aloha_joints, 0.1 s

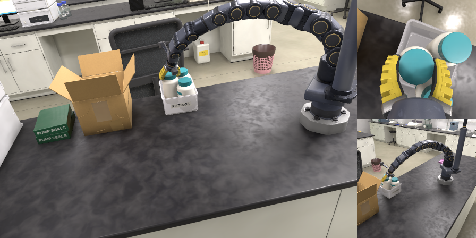R joints -7 23 -12 11 -31 17 -100, 611 132 148, 49 -32 -81, -55 -83 -1, 51. Camera -95 979 644, 53 -65 -55, -81 -57 -11
[-0.121, 0.408, -0.205, 0.188, -0.533, 0.303, -1.742, 0.58]

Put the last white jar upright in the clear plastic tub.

[-0.114, 0.416, -0.211, 0.190, -0.552, 0.297, -1.713, 0.47]
